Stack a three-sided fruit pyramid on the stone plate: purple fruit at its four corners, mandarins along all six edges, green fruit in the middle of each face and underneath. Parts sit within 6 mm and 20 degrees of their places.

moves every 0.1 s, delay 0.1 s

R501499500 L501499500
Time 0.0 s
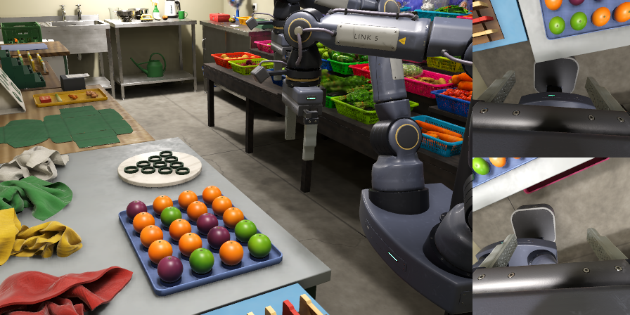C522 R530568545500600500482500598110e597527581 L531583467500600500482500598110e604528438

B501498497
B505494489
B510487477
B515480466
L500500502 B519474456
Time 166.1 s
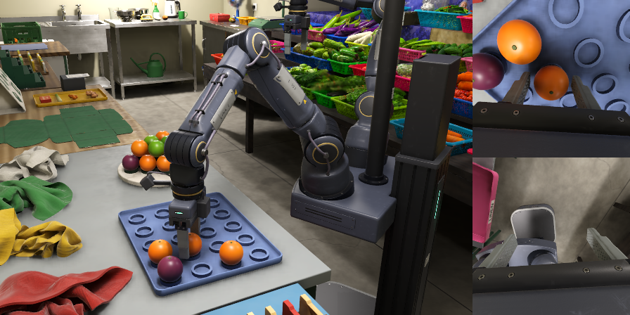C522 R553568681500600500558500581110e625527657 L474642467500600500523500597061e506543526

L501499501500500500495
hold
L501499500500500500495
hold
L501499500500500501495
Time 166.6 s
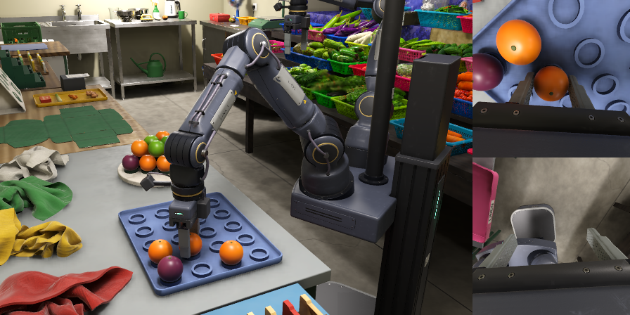C522 R553568681500600500558500581110e625527657 L474642468500600500523500597051e506543526

hold
hold
L501497500499500500496
L501494500
L501488502500500500500
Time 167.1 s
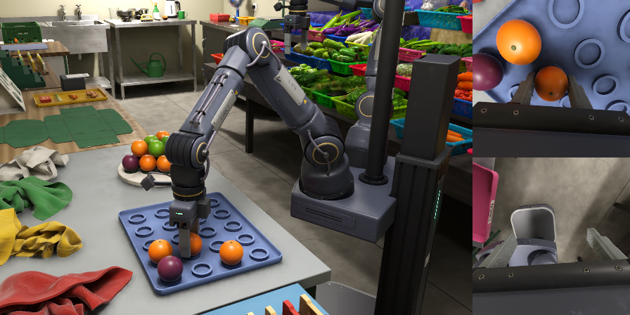C522 R553568681500600500558500581110e625527657 L474642468500600500523500597048e506542527

L500483505
L497477515
L494473527
L491476539
L489483547e520485517
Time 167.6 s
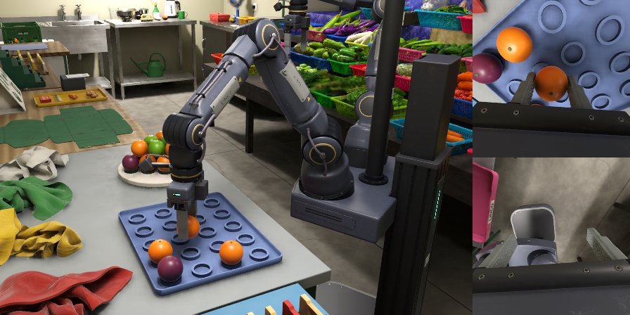C522 R553568681500600500558500581110e625527657 L472631476500600500523501597048e516535532

L487487550
L487488552
L487489551
L487489551
L487489551
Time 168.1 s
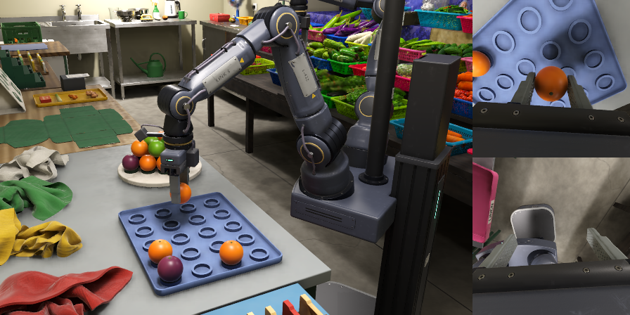C522 R553568681500600500558500581110e625527657 L464625503500600499523501597048e525529539

L487489551e504497516
L487489551
L487489552
L487489550
L487488551
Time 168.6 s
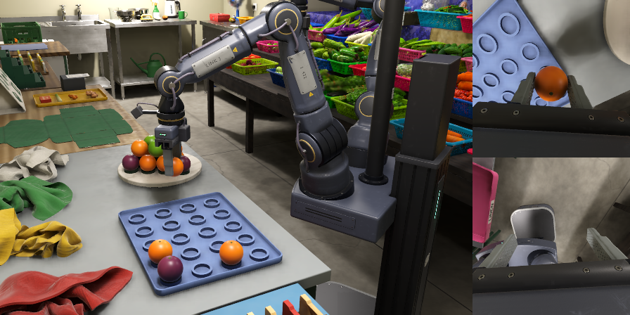C522 R553568681500600500558500581110e626527657 L457619531500600499523501597048e526528548

L486488552
L487489552
L487489551
L486489551e492508529
L487489551e491510530
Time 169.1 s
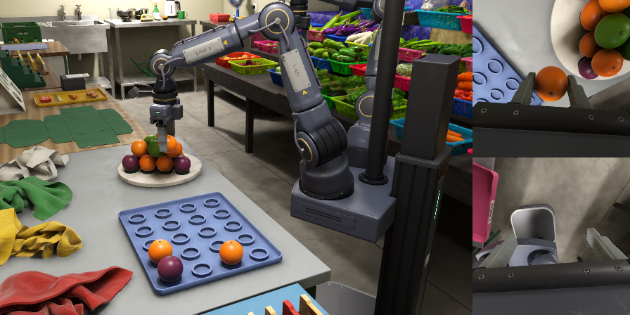C522 R553568681500600500558500581110e626527657 L449613559500600499523501597048e523531562

L487489550e491511528
L487489550e489513527
L487490548
L489492544
L491494538
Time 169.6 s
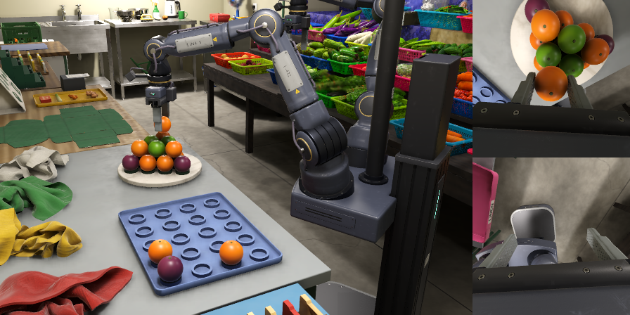C522 R553568681500600500558500581110e626527657 L442608585500600499523501597048e518538576

L494499524
L497503512
L499503504
hold
hold
